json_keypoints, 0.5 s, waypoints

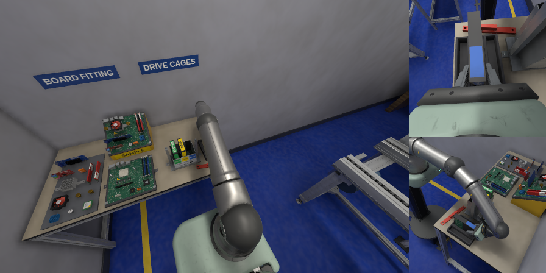R 584 -125 67, -70 0 -72, 0 100 1, 38. Camera 6 122 783, 62 -23 -75, -35 -94 0
{"arm": {"points": [668.1, -125.4, 152.7, 584.6, -154.2, 66.5, 584.4, -96.4, 66.8]}}

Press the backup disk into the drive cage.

{"arm": {"points": [668.7, -124.4, 148.6, 585.0, -135.0, 62.7, 584.9, -115.0, 62.6]}}
